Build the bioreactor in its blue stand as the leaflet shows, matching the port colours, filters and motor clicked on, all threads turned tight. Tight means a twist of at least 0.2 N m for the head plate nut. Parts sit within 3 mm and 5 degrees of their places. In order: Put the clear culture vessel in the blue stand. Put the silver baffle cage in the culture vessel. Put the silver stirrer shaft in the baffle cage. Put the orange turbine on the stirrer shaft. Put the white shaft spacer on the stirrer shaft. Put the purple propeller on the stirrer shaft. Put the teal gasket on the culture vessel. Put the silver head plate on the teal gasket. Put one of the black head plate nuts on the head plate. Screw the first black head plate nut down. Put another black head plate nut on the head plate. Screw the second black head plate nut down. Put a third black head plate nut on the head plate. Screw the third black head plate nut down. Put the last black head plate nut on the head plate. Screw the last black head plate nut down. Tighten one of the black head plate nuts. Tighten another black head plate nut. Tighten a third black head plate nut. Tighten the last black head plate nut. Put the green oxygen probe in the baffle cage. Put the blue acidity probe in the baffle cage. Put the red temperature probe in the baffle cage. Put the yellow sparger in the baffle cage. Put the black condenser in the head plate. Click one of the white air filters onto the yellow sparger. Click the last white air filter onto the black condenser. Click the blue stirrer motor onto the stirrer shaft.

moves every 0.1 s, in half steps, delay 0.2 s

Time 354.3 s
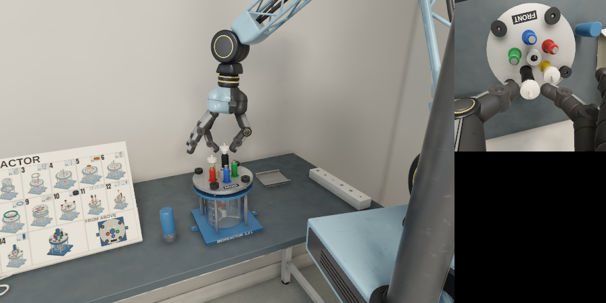C521 R496573445490600498401490491031t500472674i530600674m500526678r470604672e592445402

Ri500516489r500516488
Rt500500501i500516489
Rt500499501i500511491r500509493
Ri500507494r500505496
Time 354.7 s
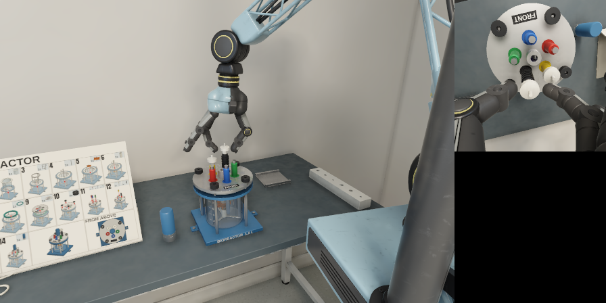C521 R496573445490600498401490491037t500469675i530612667m500529678r470611669e592445402

R500484500t500495500i500504497m500505500r500505496
R500456500t500494500i500503498m500506500r500505496
R485436489500492500500r500505496
R456436473501478498500m500503500r500505496
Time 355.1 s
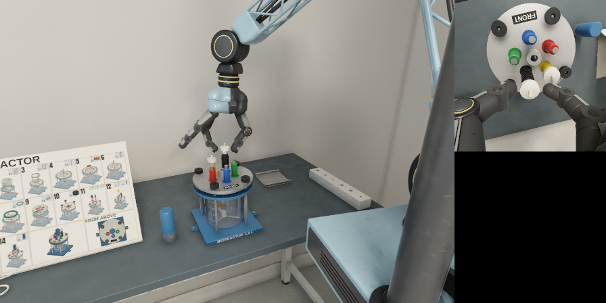C521 R496572445490600498401490490039t500468676i530623658m500530678r470618663e593445401

R426466455501462498500
R407506444501452496500
R400538438501448496500
R398554437501448498500r500502498e426552583
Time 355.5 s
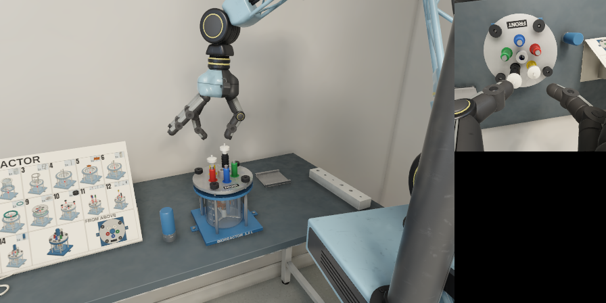C521 R489560440491600497403491476049t500463676i530625657m500535678r470623658e591444399

R405564437501450498500e422556578
R412572442503454499500
R420586449502460501500
R434600457502466501500r500503497
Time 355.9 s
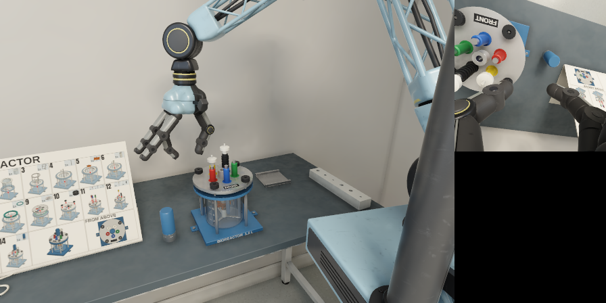C521 R469570427496600495418494443049t500463676i530625657m500535678r470623659e576454415

R456600473502476501500
R475586486501486503500
R491558495
R502526501
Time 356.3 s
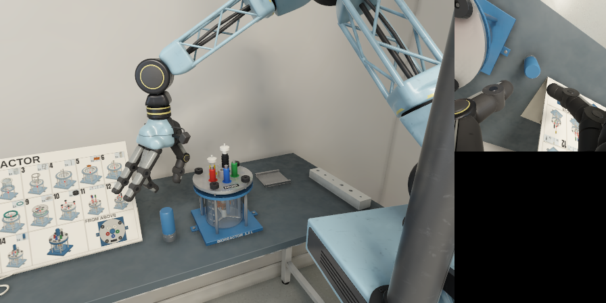C521 R455589419498600495434495425049t500463676i530625657m500535678r470623659e559466425

R502506501499500502500
hold
hold
R502520501
